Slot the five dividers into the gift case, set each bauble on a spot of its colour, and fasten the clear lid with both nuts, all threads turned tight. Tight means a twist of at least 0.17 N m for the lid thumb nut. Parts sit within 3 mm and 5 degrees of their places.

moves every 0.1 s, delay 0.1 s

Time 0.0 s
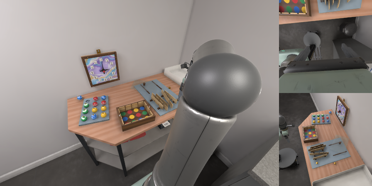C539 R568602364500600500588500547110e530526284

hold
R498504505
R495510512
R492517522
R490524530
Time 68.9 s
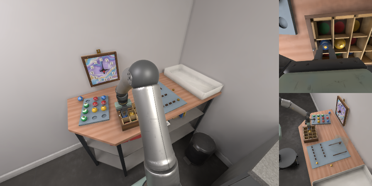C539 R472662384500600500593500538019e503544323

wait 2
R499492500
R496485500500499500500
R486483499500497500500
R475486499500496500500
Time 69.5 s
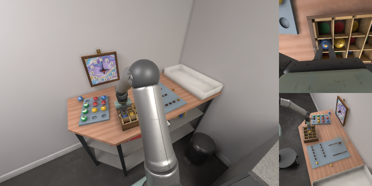C539 R469657384500600500592500540019e502542321

R462489499500494500500e489504502
R452493498500492500500
R448498498500492500500
R447500497500491500500
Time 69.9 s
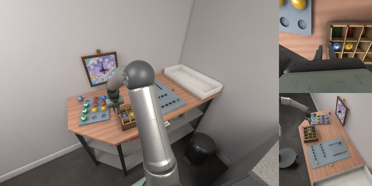C539 R453654383500600500588500548019e495546323

R448500497500491500500
R448500497500492500500
R448500498500492500500
R448500498500491500500
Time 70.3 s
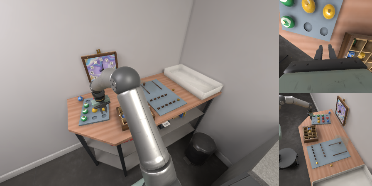C539 R429654382500600500581500559019e483553326

R449501498500491501500
R449501498500492501500
R451502498500492500500
R454505497501492500500
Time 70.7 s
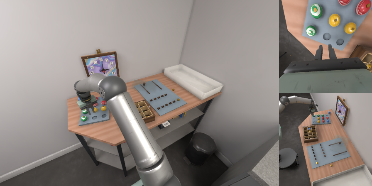C539 R407654382500600499572500569019e470565328

R467507498501495500500
R481509499500497500500
R492510501
R497510500
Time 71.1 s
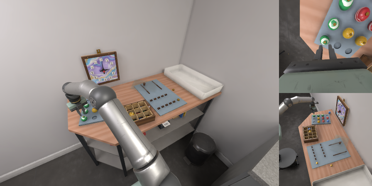C539 R394658381501600499567500574019e463574329

R500505500
hold
hold
hold
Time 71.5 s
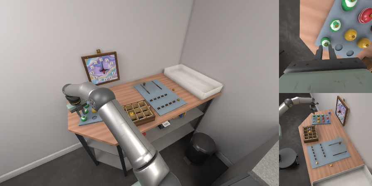C539 R394659381500600500567500574019e463574329

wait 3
R500505501
R499510502
R499512502
R499510501
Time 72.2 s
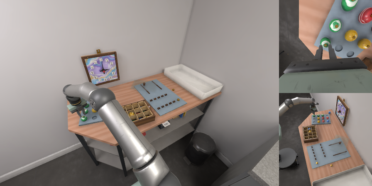C539 R394662381500600500567500574019e462576330

R500505500
hold
R500500500
R500500500500500501488
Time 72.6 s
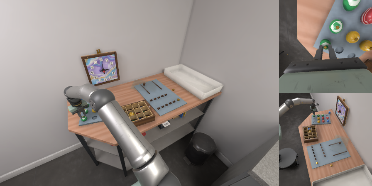C539 R394664382500600500567500574019e462577330

hold
R500500500500500500500
hold
hold
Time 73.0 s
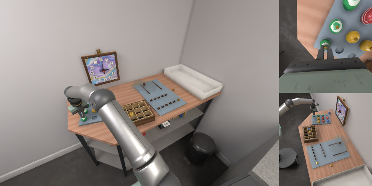C539 R394664382500600500567500574008e462577330

hold
R500490500
R502478500
R508467499500501500500
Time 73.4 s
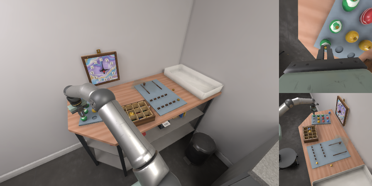C539 R394660382500600500567500574008e463574330

R515463499500503500500
R527466499500505500500
R539475498500506500500
R547485498500508500500
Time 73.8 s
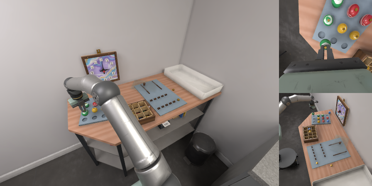C539 R405646381500600500572500570008e473561326

R550492497500509500500
R552497497499509500500
R553499498499509499500e532476492
R553500498500509499500e530479491
